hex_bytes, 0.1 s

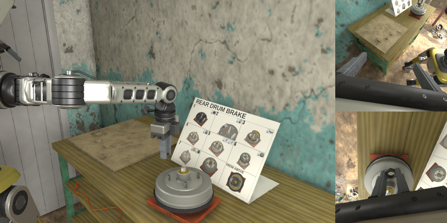R -16 470 910, 0 100 1, 44 0 90, 21. L -728 242 1389, 74 64 -20, -33 9 -94, 110. Base. Camera 631, -1 34 94, 100 2 0

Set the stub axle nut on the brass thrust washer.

7297A57F280180B74CFFF800800800800800800000800800800
